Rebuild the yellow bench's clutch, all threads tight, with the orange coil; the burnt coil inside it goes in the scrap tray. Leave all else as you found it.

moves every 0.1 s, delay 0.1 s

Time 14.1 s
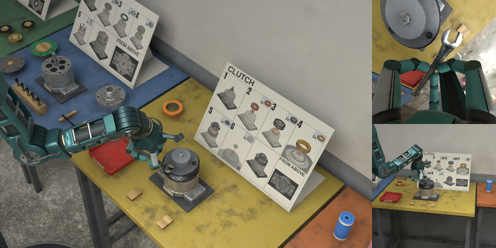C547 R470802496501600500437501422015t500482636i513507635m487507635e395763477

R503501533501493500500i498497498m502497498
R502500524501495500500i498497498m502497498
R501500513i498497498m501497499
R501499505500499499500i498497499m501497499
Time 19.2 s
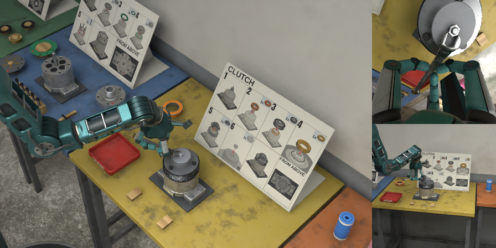C547 R476807509500600500444500417013t500481637i510506633m489507634e402761481

hold
hold
R503499497500499500500
R502499496500498500500
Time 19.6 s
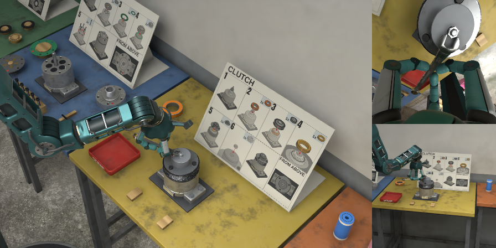C547 R476807509500600500444500417013t500481637i510506633m489506633e403760481

R502499497
R504500498
R505500498
R506499498
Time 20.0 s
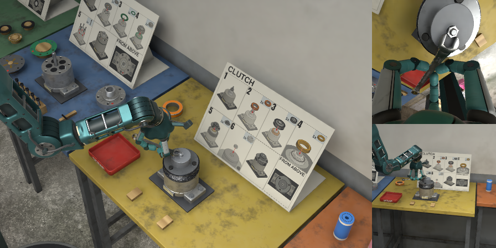C547 R476807508500600500445500416013t500481637i510506633m489506633e403760481

R506499497
R506499497
hold
hold
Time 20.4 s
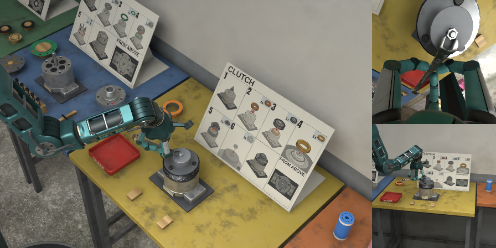C547 R476807508499600500445500416013t500480637i510506633m489506633e403760481

hold
hold
R503500498
hold
R504499498
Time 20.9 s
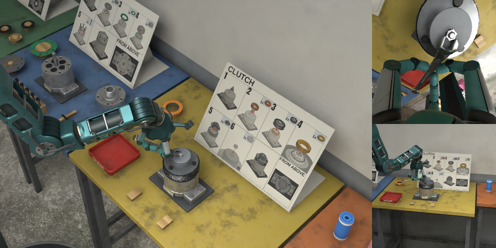C547 R477807507500600500445500416013t500480637i510506633m489506633e403760481

R504499499
R504499499
R503499499
R502500499
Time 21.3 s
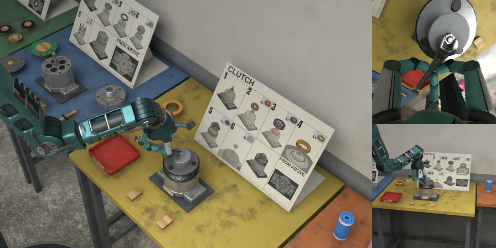C547 R478807507500600500445500416013t500480638i510506633m489506633e404760481

R502500499
hold
hold
hold
R499501500500501500500
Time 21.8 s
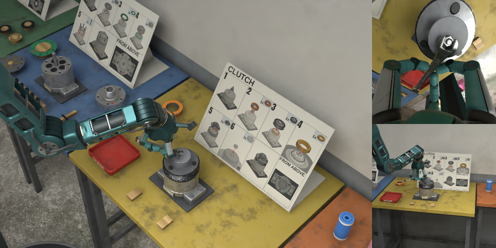C547 R479807507500600500445500416013t500480638i510506633m489506633e405760481

R499503500500502500500
R501503499
R503501499
R503499499
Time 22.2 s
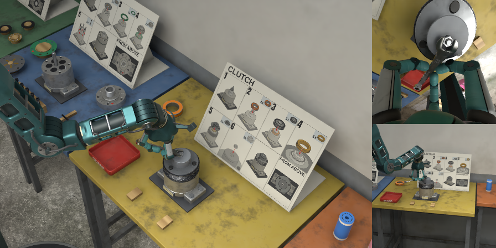C547 R479808507500600500444500417013t500480638i510506633m489506633e405760481

hold
hold
R499501501500501500500
R497502501500502500500
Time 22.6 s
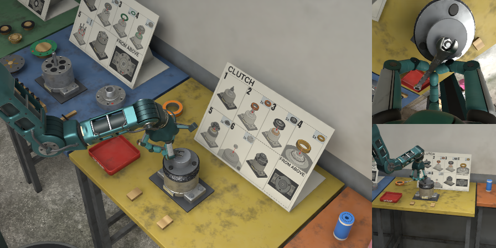C547 R479808507500600500444500417013t500480638i510506633m489506633e405760481

R499502500500502500500
R503501499
hold
hold
